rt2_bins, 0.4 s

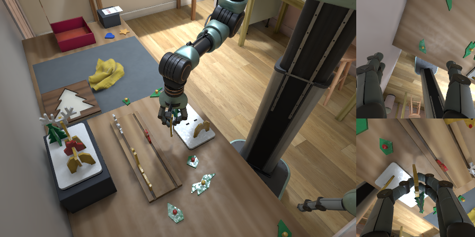R 368 -293 130, 3 -4 -100, 45 -89 5, 1, tips 0 -9 145, 12 8 146, -12 9 146. L 469 219 247, 0 0 -100, 0 -100 0, 126, tips 0 75 145, 12 -74 147, -12 -74 147. Base. Camera 778 23 762, -53 -37 -76, -58 81 0

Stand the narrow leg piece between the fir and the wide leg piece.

0 89 131 129 128 127 72 255 128 128 128 128 128 128 128 128 128 128 128 128 128 128 128 0 128 128 128 128 128 128 128 128 128 128 128 128
